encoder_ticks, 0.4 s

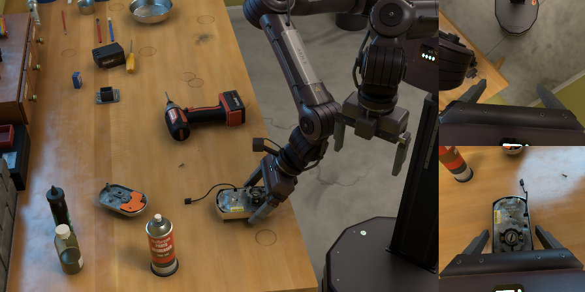R joints 105 27 -127 98 -76 -22 32, 549 -250 31, 37 -44 -82, -77 -64 0, 101. L joints 132 0 -117 74 -78 47 159, 512 -12 267, 0 0 -100, 0 100 0, 110. Torso joints 760. Camera 1370 293 1070, -59 -46 -66, -59 81 -3
3238,2352,607,3162,1179,1801,2407,101,3550,2048,714,2889,1163,2586,3854,110,760

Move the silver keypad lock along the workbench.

3241,2353,610,3168,1174,1803,2411,102,3550,2048,714,2889,1163,2586,3854,110,759
